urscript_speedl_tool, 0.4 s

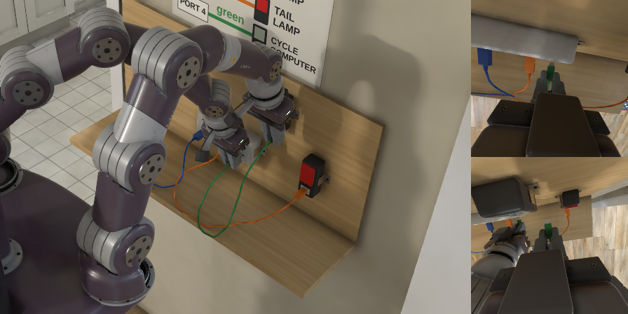R 138 975 1226, 21 95 24, 76 0 -65, 13. L 58 1118 1312, 21 94 26, 76 1 -65, 13. Base. Camera 1225, 4 65 76, 100 -6 0

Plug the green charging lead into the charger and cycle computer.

speedl(in_tool([-0.002, -0.001, -0.001, 0.00, 0.00, 0.00]), a=5) # right
rq_move(255) # right
speedl(in_tool([0.023, 0.000, 0.007, -0.01, 0.01, 0.00]), a=5) # left
rq_move(255) # left
set_base([0.000, 0.000, 0.000])
